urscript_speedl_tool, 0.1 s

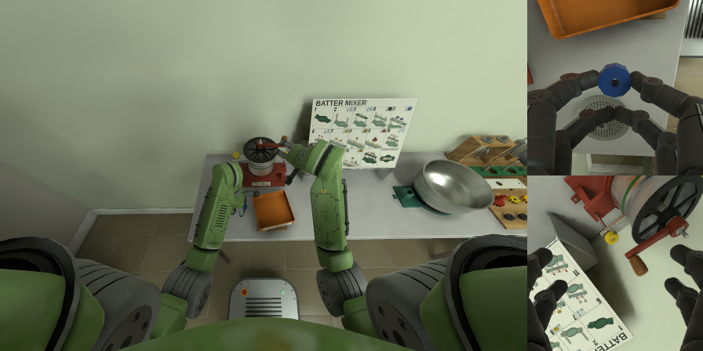R 105 483 419, -12 73 67, -82 -45 36, 111, tips 18 -67 147, 18 60 146, -18 60 146, -18 -59 147. L -101 678 318, 3 100 7, -3 7 -100, 24, tips 18 19 146, 18 -21 147, -18 -6 141, -18 5 141. Base. Head 0 55. Camera 798, 0 82 58, 100 0 0

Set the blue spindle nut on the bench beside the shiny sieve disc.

speedl(in_tool([-0.011, 0.092, 0.061, 0.13, 0.20, 0.64]), a=5) # right
rq_move(67) # right
set_thumb([0.000, 0.036, -0.002]) # right
set_index([0.000, -0.043, -0.001]) # right
set_middle([0.000, -0.043, -0.001]) # right
set_ring([0.000, 0.040, -0.001]) # right
speedl(in_tool([-0.035, 0.109, 0.172, -0.08, -0.05, 0.43]), a=5) # left
rq_move(237) # left
set_thumb([0.000, 0.000, 0.000]) # left
set_index([0.000, 0.000, 0.000]) # left
set_middle([0.000, 0.000, 0.000]) # left
set_ring([0.000, 0.000, 0.000]) # left
set_base([0.000, 0.000, 0.00])
set_head([0.00, 0.00])
